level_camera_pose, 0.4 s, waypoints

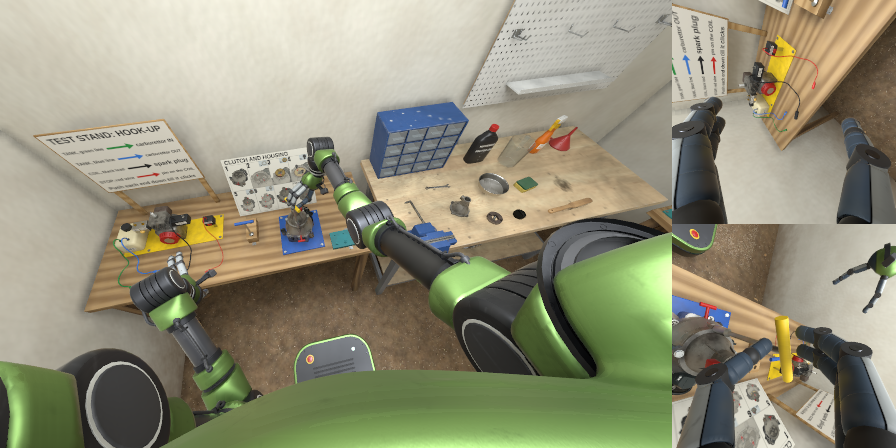R -155 693 515, -59 58 -56, -42 -81 -41, 26, tips 0 -22 145, 12 21 146, -12 21 146. L -457 686 234, -46 65 61, 39 76 -51, 126, tips 0 75 145, 12 -74 147, -12 -74 147. Base. Head -12 58. Camera 1834, 0 85 53, 100 0 0
R461673379441558444458419459026t500500500i500500500m500500500 L386672309454565561539576449126t500500500i500500500m500500500 B500500500 E500500

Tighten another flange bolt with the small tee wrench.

R461673379441559444457419459016t500505500i500494500m500495500
